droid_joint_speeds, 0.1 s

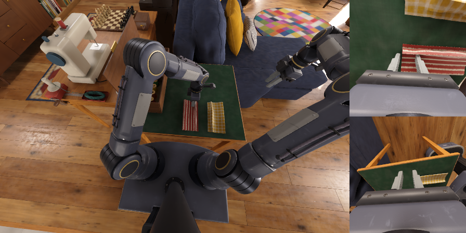R joints 26 30 3 63 -9 83 -109, 504 -442 182, 2 20 -98, -100 7 0, 26. L joints -34 58 -2 84 -18 52 137, 456 -70 17, -3 0 -100, -100 -1 3, 41. Torso joints 403. Base. Head 6 64. Camera 34 4 655, 43 5 -90, 10 -99 0

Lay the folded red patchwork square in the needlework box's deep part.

[0.00, 0.00, 0.00, 0.00, 0.00, 0.00, 0.00, 0.77, 0.01, 0.03, -0.01, 0.01, 0.00, -0.05, 0.00, 0.62, 0.000, 0.000, 0.000, 0.00, 0.00, 0.00]
